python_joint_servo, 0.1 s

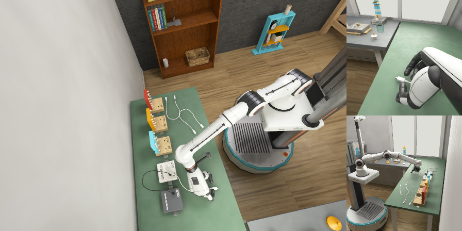R joints -31 71 43 -105 -92 141, 537 513 801, -50 -2 -86, -4 100 0, 12, tips 24 43 154, 24 91 156, 9 61 105, -14 57 94, -30 55 85. Torso joints 478. Base. Camera 640 627 1818, 12 -50 -86, -99 -2 -12
arm.servo_j([-0.549, 1.232, 0.758, -1.832, -1.601, 2.453])
arm.gripper.move(0.012)
arm.move_thumb(0.024, 0.043, 0.154)
arm.move_index(0.024, 0.091, 0.156)
arm.move_middle(0.009, 0.061, 0.105)
arm.move_ring(-0.014, 0.057, 0.094)
arm.move_little(-0.030, 0.055, 0.085)
torso.move(0.478)
base.move(0.000, 0.000, 0.000)

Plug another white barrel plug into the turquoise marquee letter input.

arm.servo_j([-0.550, 1.233, 0.756, -1.832, -1.600, 2.453])
arm.move_thumb(0.024, 0.042, 0.154)
arm.move_middle(0.009, 0.062, 0.105)
